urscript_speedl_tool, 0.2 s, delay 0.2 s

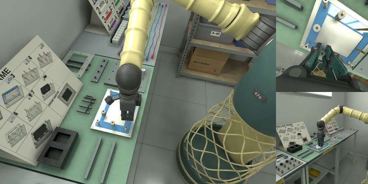R -2 648 399, 0 100 0, 5 0 100, 14. Base. Camera 1568, 5 77 63, 100 -6 0

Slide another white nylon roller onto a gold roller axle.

speedl(in_tool([0.002, 0.003, 0.024, 0.00, 0.00, 0.00]), a=5)
rq_move(234)
set_base([0.000, 0.000, 0.00])
